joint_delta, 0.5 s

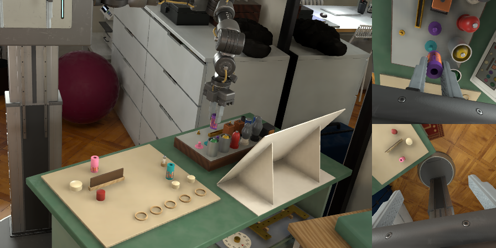R joints 129 11 -86 113 -83 40 -164, 383 -53 509, 0 0 -100, 0 -100 0, 110. L joints 87 87 -108 105 -70 -5 37, 329 587 155, 0 0 -100, 94 34 0, 23. Torso joints 900. Base. Camera 1734 -133 925, -82 36 -46, 34 93 12

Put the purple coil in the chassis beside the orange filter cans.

R506500501495497506494500 L449516470436585508419479 T495 B500500500
